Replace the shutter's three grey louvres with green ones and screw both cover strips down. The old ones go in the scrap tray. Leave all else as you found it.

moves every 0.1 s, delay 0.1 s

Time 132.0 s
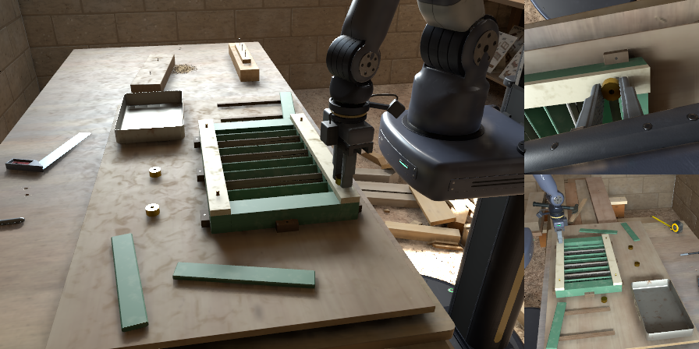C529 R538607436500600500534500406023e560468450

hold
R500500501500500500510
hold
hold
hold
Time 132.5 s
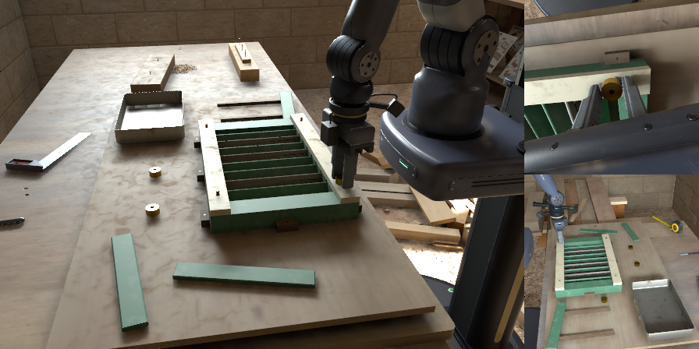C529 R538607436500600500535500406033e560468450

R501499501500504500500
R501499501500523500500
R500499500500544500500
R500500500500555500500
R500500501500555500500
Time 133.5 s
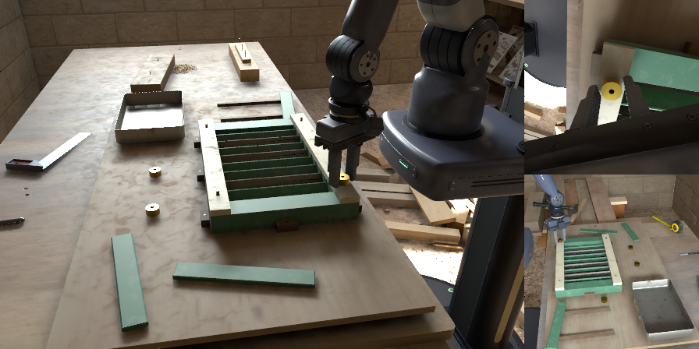C529 R538607437500600500410500457033e560468450

R501500500500556501500
R500500501500556500500
R500500501500556500500
R500499501500556500500
R500499500500556500500
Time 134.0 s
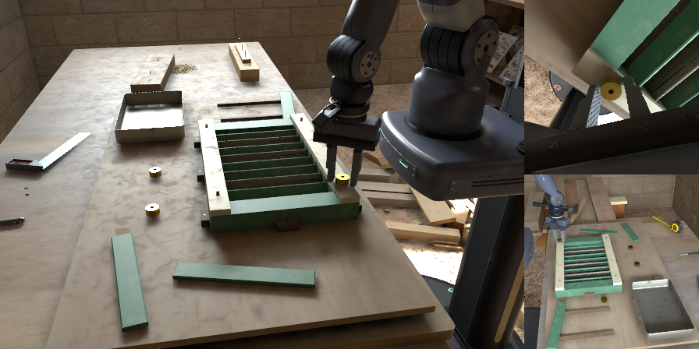C529 R538607436500600500418500557033e560468450

R500500500500556500500
R501500501500556500500
R500500501500556500500
R500499501500556500500
R500500500500557500500
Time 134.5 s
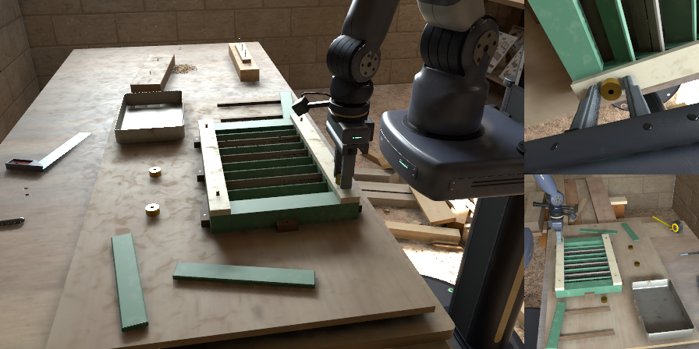C529 R538607436500600500508500600033e560468450

R501500500500556500500
R500500501500555500500
R500499501501555500500
R500499501501557500500
R501500500500556501500
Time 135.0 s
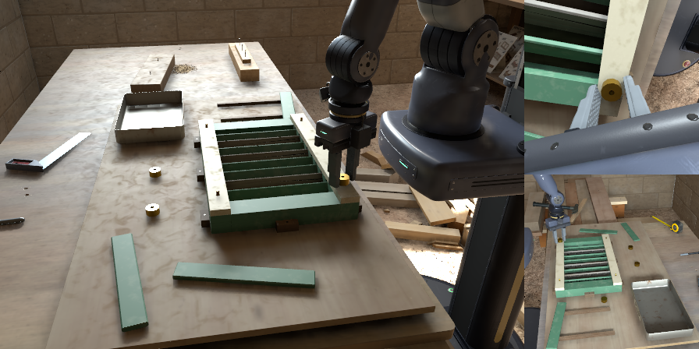C529 R538607436501600500590499543033e560468450

R500500500500556501500
R500499501500551500500
R500499501500533500500
R501500501500513500500
hold
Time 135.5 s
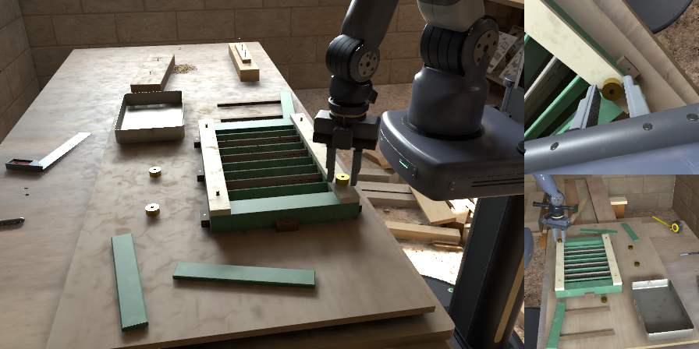C529 R538607436500600500593500464033e560468450

R500500501500500500467
hold
hold
hold
R500499500500496500500
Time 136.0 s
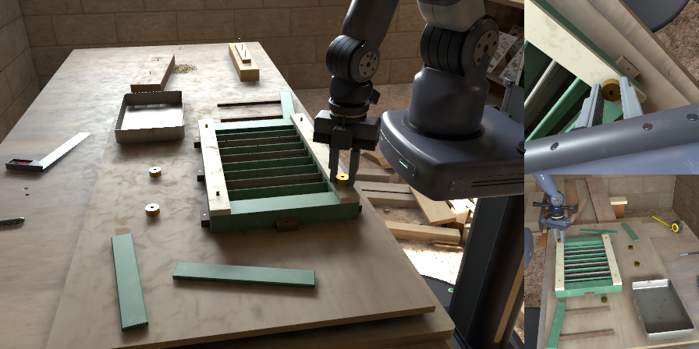C529 R538607436500600500593500463023e560468450

R500499500500476500500
R500499500500455500500
R500499500499446500500
R500499500499444500500
R500499500500444500500
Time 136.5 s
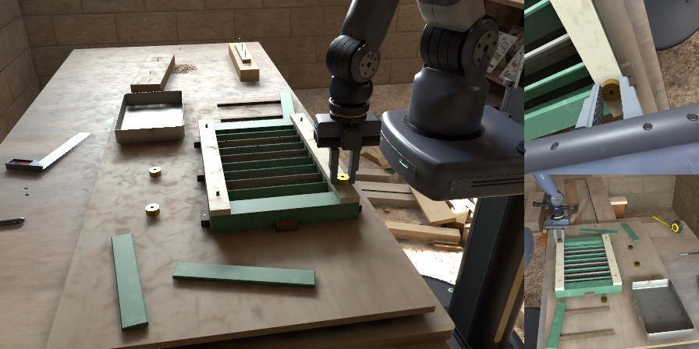C529 R538607436500600500596500527023e560468450

R501499500500443500500
R501499500499444499500
R501499501500445499500
R501499501500445499500
R501499501500443499500
